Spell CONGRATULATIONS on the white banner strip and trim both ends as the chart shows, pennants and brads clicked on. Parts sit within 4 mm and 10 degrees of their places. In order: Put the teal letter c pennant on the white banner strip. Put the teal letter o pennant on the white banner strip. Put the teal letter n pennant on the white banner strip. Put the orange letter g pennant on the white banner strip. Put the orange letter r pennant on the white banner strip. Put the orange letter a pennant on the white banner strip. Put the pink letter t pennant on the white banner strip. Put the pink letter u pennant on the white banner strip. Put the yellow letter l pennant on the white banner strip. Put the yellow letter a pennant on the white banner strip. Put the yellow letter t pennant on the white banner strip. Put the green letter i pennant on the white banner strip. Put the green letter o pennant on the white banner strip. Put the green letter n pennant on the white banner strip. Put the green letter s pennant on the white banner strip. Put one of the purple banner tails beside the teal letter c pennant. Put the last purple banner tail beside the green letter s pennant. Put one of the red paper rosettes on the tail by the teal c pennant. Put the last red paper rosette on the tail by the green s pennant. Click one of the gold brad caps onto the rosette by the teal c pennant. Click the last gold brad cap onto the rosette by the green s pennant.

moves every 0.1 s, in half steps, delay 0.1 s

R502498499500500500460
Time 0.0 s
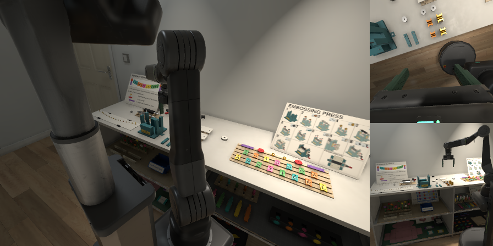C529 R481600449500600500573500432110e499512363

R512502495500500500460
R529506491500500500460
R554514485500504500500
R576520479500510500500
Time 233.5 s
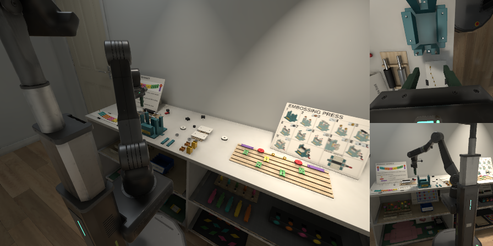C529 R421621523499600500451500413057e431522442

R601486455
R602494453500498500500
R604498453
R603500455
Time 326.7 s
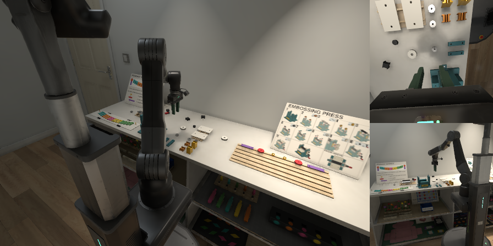C529 R488622505500600500449500414036e471519425

R601520463
R601522463500498500500
R601522463
R601522463
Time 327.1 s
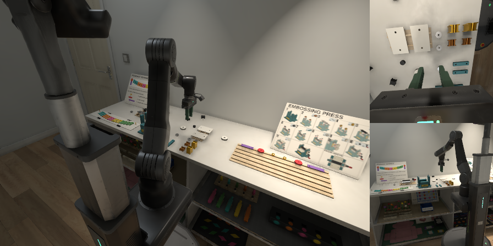C529 R510626497499600500450500414036e480519424

R599520464
R599520464
R601522465
R601522463
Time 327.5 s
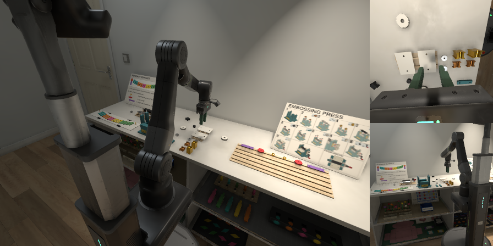C529 R532631490499600501450500413036e489521426

R601520463
R599520462
R599522462
R599522464
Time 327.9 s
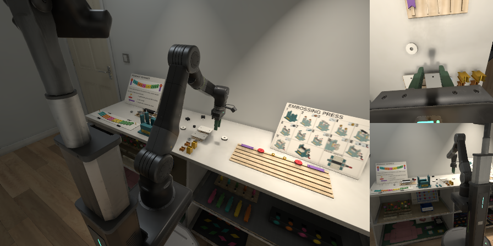C529 R554636482499600501450500413036e501525428

R599524464
R599526464
R599528464
R596530466
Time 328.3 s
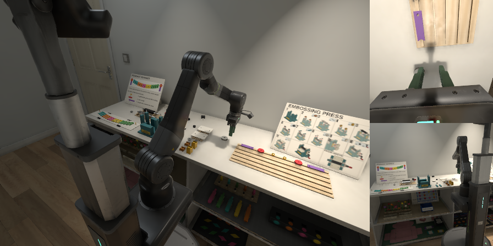C529 R577642474499600500450500413036e515531429

R592530467
R585530469
R564524476
R542516484
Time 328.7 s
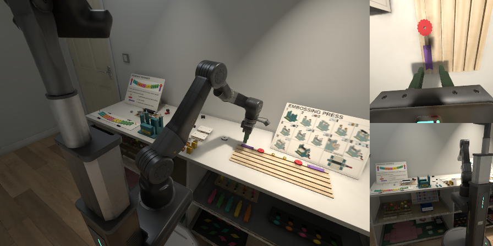C529 R597649467499600500450500413036e529540430

R519506493
R505500497
hold
hold
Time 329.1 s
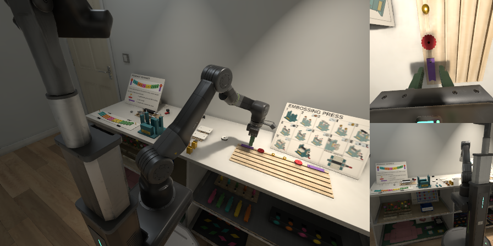C529 R603651465499600500450500413036e533543430

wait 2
R496498501
hold
R496500501
hold
